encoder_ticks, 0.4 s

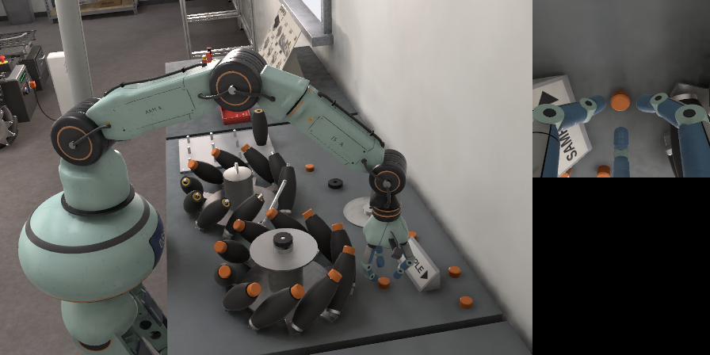R joints 17 61 65 2 50 -168, 609 -188 45, 0 0 -100, -87 50 0, 40, tips 0 -28 146, 24 14 147, -24 14 147. Torso joints 318. Base. Camera 325 -1177 895, 3 86 -51, 99 -8 -7
2239,2743,2783,2065,2621,139,40,0,-28,146,24,14,147,-24,14,147,318,0,0,2048

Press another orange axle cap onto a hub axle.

2241,2778,2766,2073,2604,132,41,0,-28,147,24,14,147,-24,14,146,318,0,0,2048
